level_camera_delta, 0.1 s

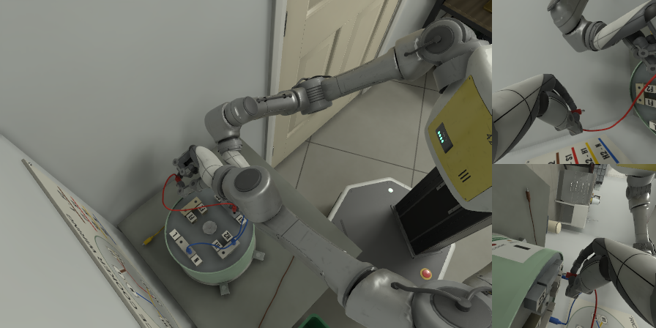R -50 877 306, -36 45 -82, 90 -5 -43, 0, tips 18 40 122, 21 61 124, 7 49 68, -11 47 60. L -165 714 316, -80 59 -12, 15 0 -99, 0, tips 18 -39 122, 19 -61 124, 7 -49 68, -11 -46 61. Base. Camera 1820, -2 90 45, 100 2 0

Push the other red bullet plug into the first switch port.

R500502500500500500500t501513495i501487493m500499501r500500500 L498500501500500501500t500496499i501504498m500500499r500500500 B500500500
